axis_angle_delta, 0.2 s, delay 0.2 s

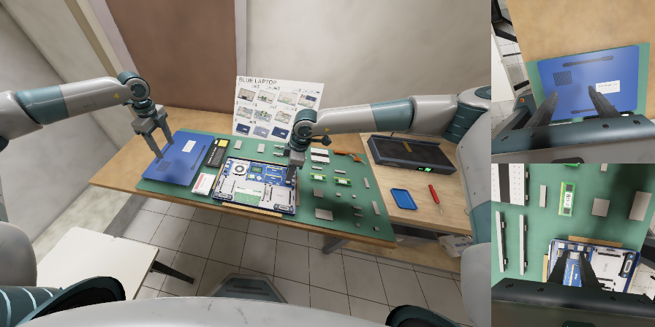R 561 -144 46, 1 0 -100, -99 15 -1, 28. L 606 382 119, 0 0 -100, 99 -15 0, 76. Base. Camera 134 7 601, 65 5 -76, 8 -100 0

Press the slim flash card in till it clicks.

right position: 0.0 0.0 -1.1; rotation: 0.50 -0.84 -0.20 0.1
base: 0.0 0.0 0.0
